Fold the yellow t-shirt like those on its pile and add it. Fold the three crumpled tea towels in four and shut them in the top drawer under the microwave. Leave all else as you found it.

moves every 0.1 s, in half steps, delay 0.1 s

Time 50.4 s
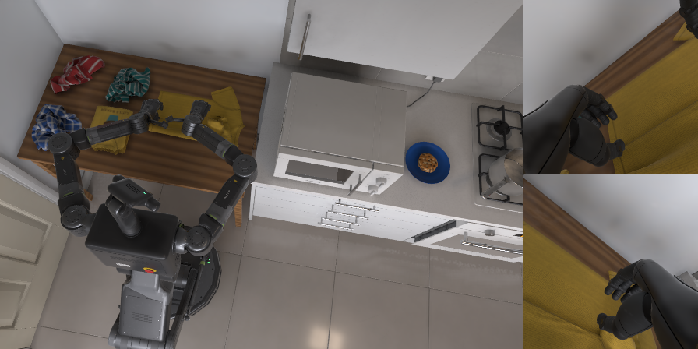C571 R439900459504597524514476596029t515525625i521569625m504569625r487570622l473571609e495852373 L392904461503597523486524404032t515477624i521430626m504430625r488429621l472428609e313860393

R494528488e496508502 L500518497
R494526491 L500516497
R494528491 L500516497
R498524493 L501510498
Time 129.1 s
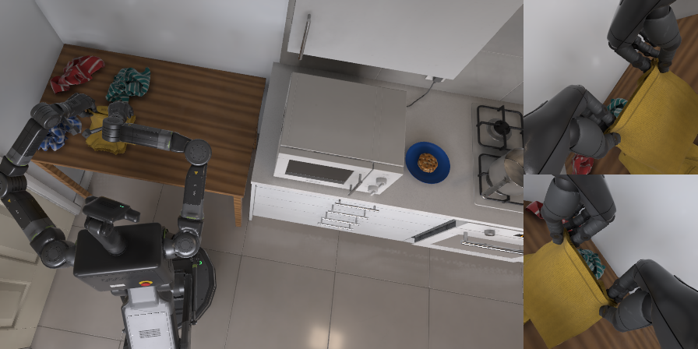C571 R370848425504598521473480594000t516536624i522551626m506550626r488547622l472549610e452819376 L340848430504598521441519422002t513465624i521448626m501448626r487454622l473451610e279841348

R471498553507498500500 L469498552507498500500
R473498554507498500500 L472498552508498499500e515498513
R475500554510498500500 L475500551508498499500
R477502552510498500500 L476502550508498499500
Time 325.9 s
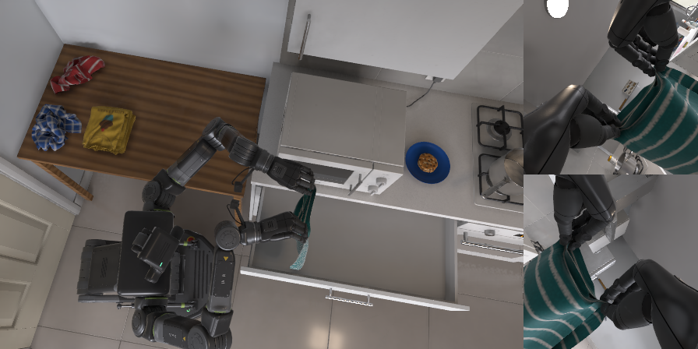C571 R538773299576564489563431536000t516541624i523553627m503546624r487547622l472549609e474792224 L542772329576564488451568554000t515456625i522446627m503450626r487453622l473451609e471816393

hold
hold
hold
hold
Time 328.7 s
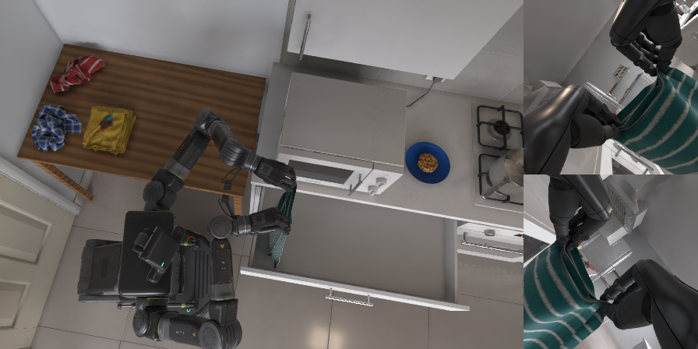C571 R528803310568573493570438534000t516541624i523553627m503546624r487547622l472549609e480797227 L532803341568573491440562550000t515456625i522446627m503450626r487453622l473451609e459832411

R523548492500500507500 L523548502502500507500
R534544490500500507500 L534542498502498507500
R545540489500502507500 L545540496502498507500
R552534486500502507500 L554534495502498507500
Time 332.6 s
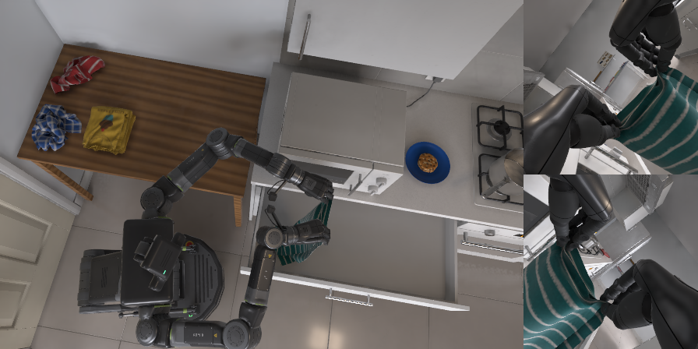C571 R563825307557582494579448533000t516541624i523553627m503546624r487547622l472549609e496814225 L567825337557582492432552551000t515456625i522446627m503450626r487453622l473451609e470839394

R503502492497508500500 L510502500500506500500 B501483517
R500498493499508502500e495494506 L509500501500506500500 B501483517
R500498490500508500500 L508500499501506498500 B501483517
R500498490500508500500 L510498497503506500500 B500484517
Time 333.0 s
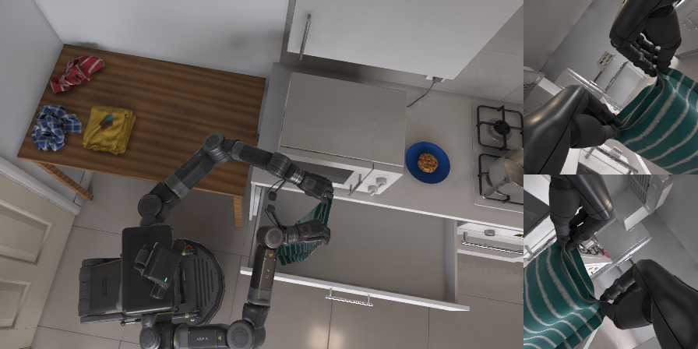C571 R563825307557582493579448533000t516541624i523553627m503546624r487547622l472549609e499813225 L567825338557582492432552551000t515456625i522446627m503450626r487453622l473451609e467839389

R500500493500508500500 L508498499502506501500 B501484517
R500500493500506500500 L508498499500506500500 B501484516
R501500491498506499500 L507500500500504500500 B501485514
R503500490499506502500 L508502499500504500500 B500486513
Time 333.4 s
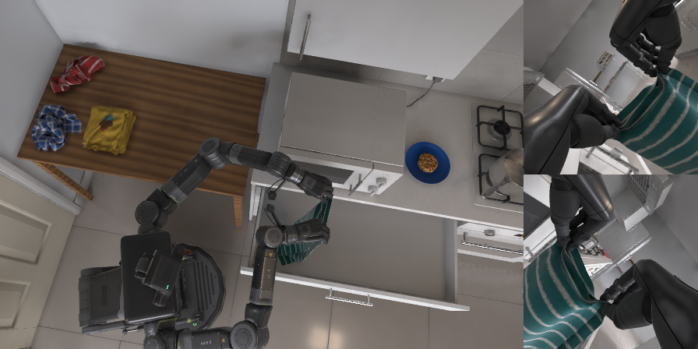C571 R563825308557582494578448533000t516541624i523553627m503546624r487547622l472549609e502813224 L567825338557582492432552551000t515456625i522446627m503450626r487453622l473451609e465839384

R500498493500508500500 L506498499501504498500 B500488512
R499498494500506500500 L504498501 B501489511
R499500494 L503498502502502501500 B501491509
R500502493499504502500 L504500501502502501500 B500493507
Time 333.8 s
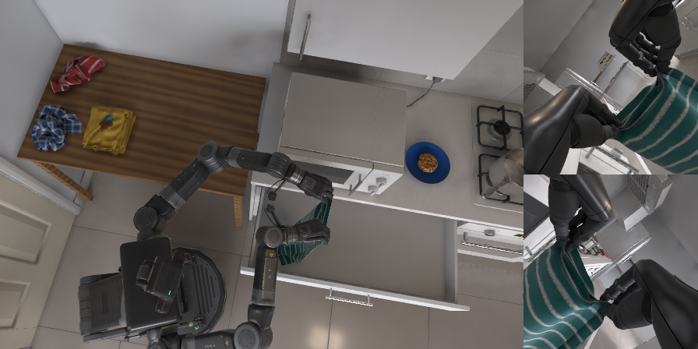C571 R563825307557582494578447533000t516541624i523553627m503546624r487547622l472549609e504812224 L567825338557582493432553551000t515456625i522446627m503450626r487453622l473451609e463840380

R501502491 B500495505
L500498503 B500496504
L499498504500500500500
hold
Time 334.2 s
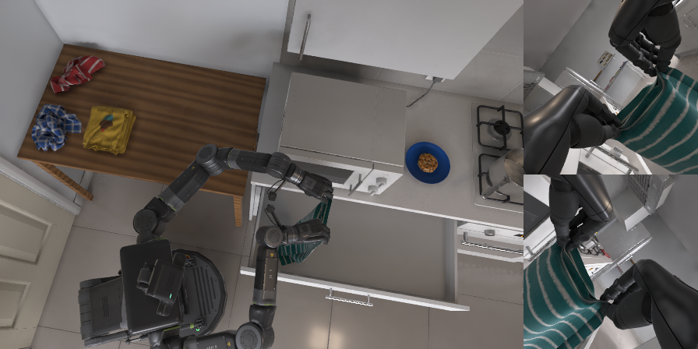C571 R563825307557582494579448533000t516541624i523553627m503546624r487547622l472549609e505812224 L567825338557582493431552551000t515456625i522446627m503450626r487453622l473451609e462840377

hold
hold
R498498496500500500500 L498498496500500500500
hold
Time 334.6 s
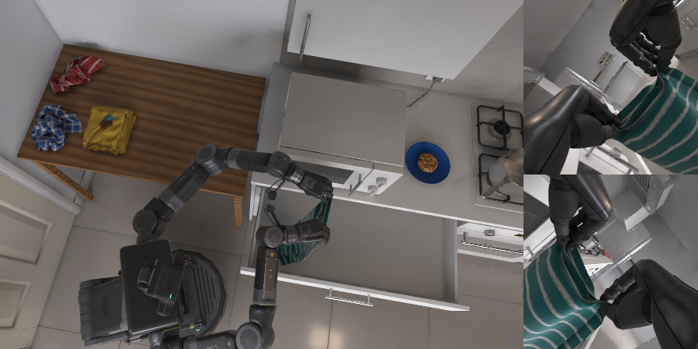C571 R563825308557582494579448534000t516541624i523553627m503546624r487547622l472549609e505812224 L567825338557582492432552551000t515456625i522446627m503450626r487453622l473451609e462840377

hold
hold
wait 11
R514500495497496498500 L513492502498496499500
R526500494494494498500 L526486502495490496500
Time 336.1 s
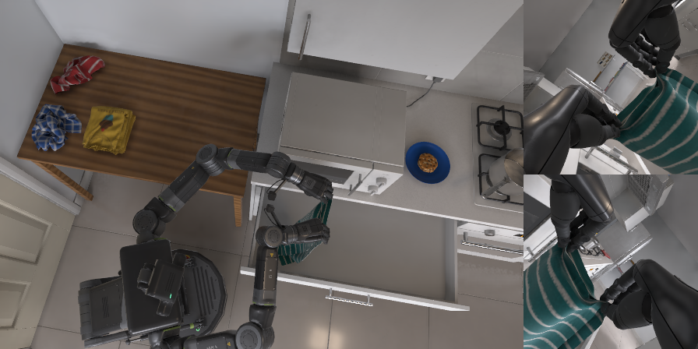C571 R562825308557582494578448534000t516541624i523553627m503546624r487547622l472549609e505812224 L566825338557582492432552551000t515456625i522446627m503450626r487453622l473451609e462840377

R539504491491490499500 L537484500492488497500
R540506489490488497500 L542488501491486496500
R543506489488488496500 L542490501491484496500
R543508489486488495500 L542494501491484496500
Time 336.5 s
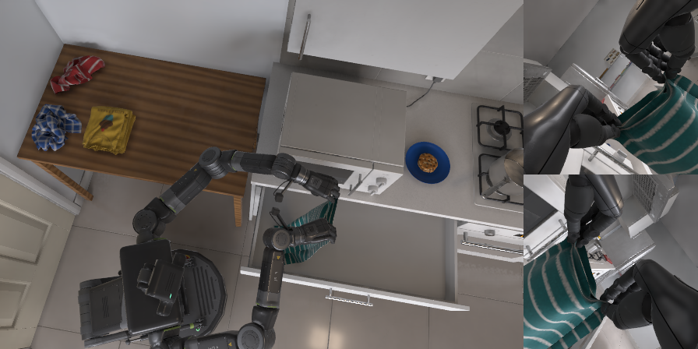C571 R569825307559581494575448542000t516541624i523554627m503546624r487547622l472549609e507814223 L573823338559580491430556543000t515456625i522446627m503450626r487453622l473451609e466839373

R542516486491492496500 L541504498494488495500
R543526485495496496500 L542518496495492496500
R543538482495498496500e511520495 L542534496498494496500
R543550482495498496500 L541544495498494496500
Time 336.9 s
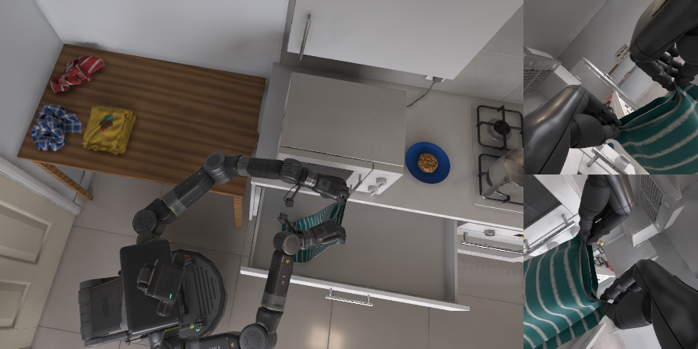C571 R578828307562578493570449550000t516541623i523554627m503546624r487547622l472549609e508817222 L582824337561579491428560535000t515456625i522446627m503450626r487453622l473451609e471839368

R539556481497498498500 L536556494498494496500
R536558482496498499500 L534560495e512526487
R533558482496498499500 L532560496498496499500
R533554482 L531554495
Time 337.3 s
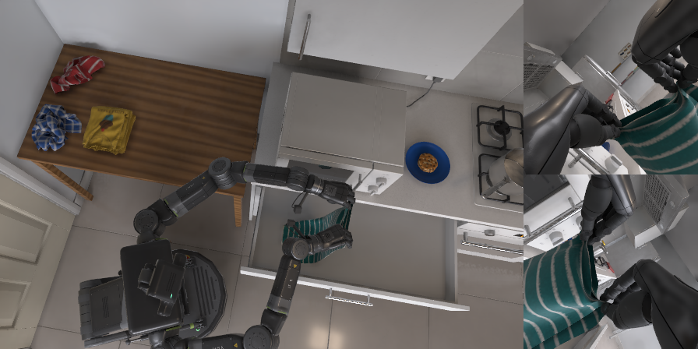C571 R586838305563577493568449552000t516541623i523554627m503546624r487547622l472549609e511823221 L590834335563577491428562532000t515456625i522446627m503450626r487453622l473451609e474844365

R530554482499500502500 L529554494502496501500
R529552484 L528550496
R526550484 L524548498502498501500
R523548485499502502500 L521548498
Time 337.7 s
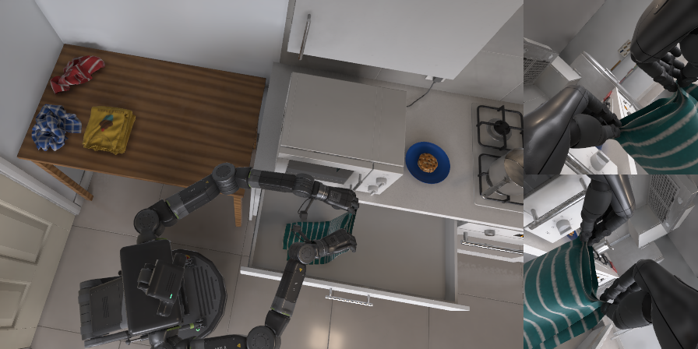C571 R592849303563577493568450554000t516541623i523554627m503546624r487547622l472549609e513829220 L596845333563577491428562530000t515456625i522446627m503450626r487453622l473451609e477848361

R521544485499502504500 L518544499502498501500
R518542486e503518502 L516540499
R514536488 L513536499502498501500
R511530488 L509532501
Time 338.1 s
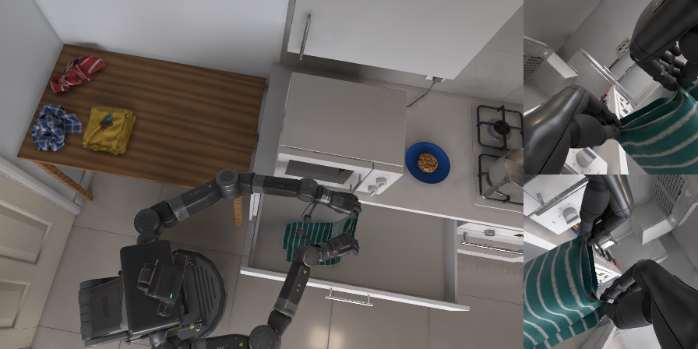C571 R596857301562578493569451553000t516541623i523554627m503546624r487547622l472549609e514833220 L600854331562578491427561530000t515456625i522446627m503450626r487453622l473451609e479852357

R507520490499500502500 L503518502502500501500
hold
hold
L498498503
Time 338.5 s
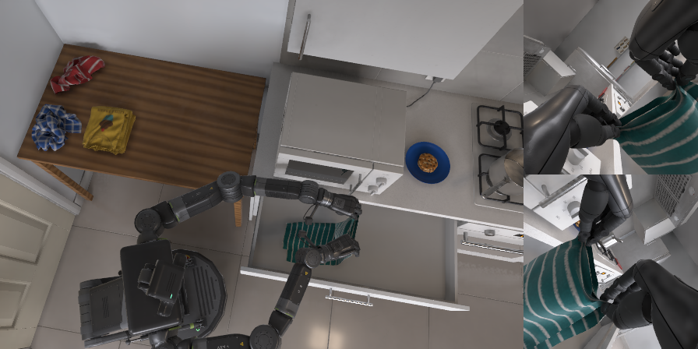C571 R598861301561579493569451554000t516541623i523554627m503546624r487547622l472549609e514835220 L602859331561579491427561531000t515456625i522446627m503450626r487453622l473451609e480854355

hold
hold
hold
hold
R499512492499502504500 L496512505502498504500
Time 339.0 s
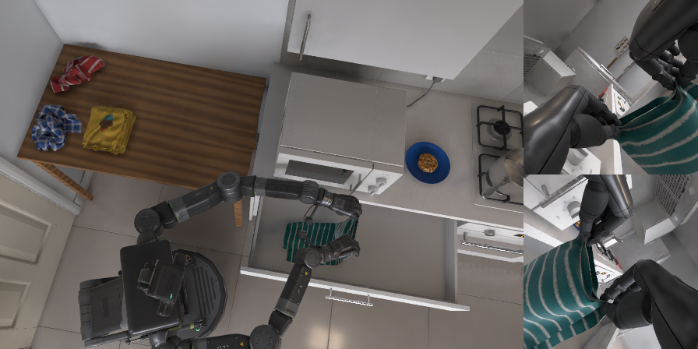C571 R598861301561579493569451554000t516541623i523554627m503546624r487547622l472549609e514835220 L602859331561579491427561531000t515456625i522446627m503450626r487453622l473451609e480854355

R498524493500502507500 L495526504502498507500
R496534492500502510500 L493538502502498511500
R494536491501502513500 L492542504503500512500
R491538491501502516500 L490544503505500514500
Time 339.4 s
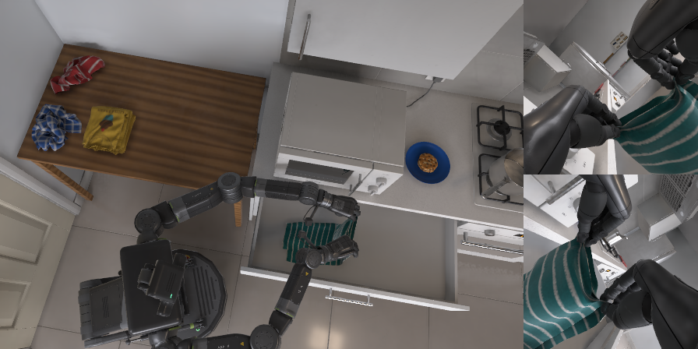C571 R597866301557582494571454553000t516542623i523554627m503546624r487547622l472549609e515837220 L601864331557582492423556531000t515456625i522446627m503450626r487453622l473451609e481855355

R489540492501502516500 L486546502504500515500
R485542494501502516500 L482548504504500515500
R482542494503504517500 L479548505505500516500e499504502
R478544493503504517500 L476548505504502518500e498502503
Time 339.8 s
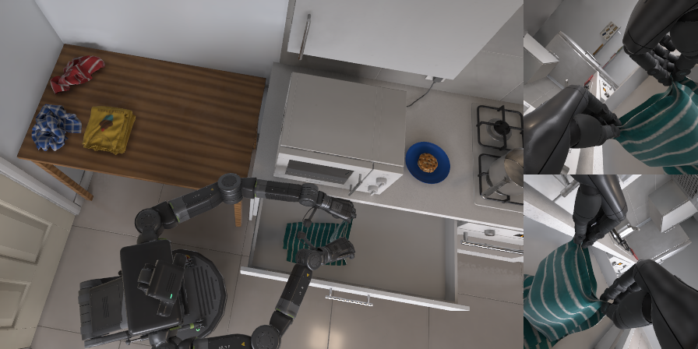C571 R594874301548588495576461552000t516542623i523554627m503546624r487547622l472549609e515840220 L599874331548587493418548533000t515456625i522446627m503450626r487453622l473451609e480857355

R474542496501504518500 L471544506504502518500
R465544497501504518500 L462546507504502518500
R457544498501504518500e502512494 L457542508504502518500
R450542498503504517500e503510492 L449540509504502518500
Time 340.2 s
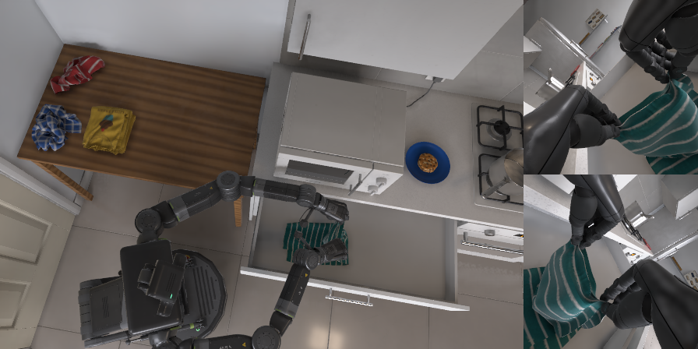C571 R588883301537593496582470549000t516542623i523554627m503546624r487547622l472549609e516843219 L592883331537593494414537535000t515456625i522446627m503450626r487453622l473451609e479858358

R447540498503504520500e501512491 L444540509506504519500
R444540499503504520500e502516494 L441538509506504519500
R444540499501504518500e502516494 L441538509504504518500
R444538499501504516500 L443536510505504516500
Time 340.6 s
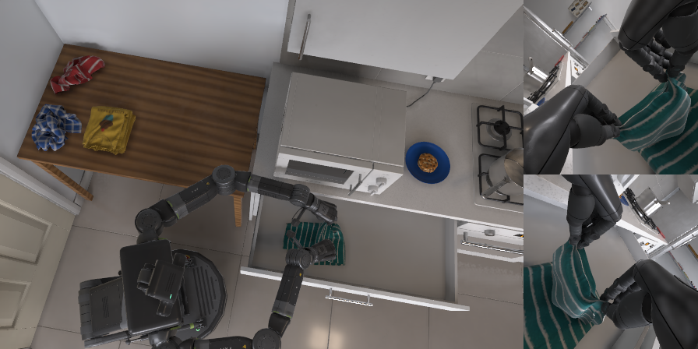C571 R577891302525597498586479546000t516542623i523554627m503546624r487547622l472549609e516845217 L581891333525597496411525539000t515456625i522446627m503450626r487453622l473451609e474860364

R444536499501506516500 L444534509504504515500
R444532499501506516500 L442530508504504515500
R444530499501506513500 L442530508502504514500
R446528500501504513500 L447528508503504512500
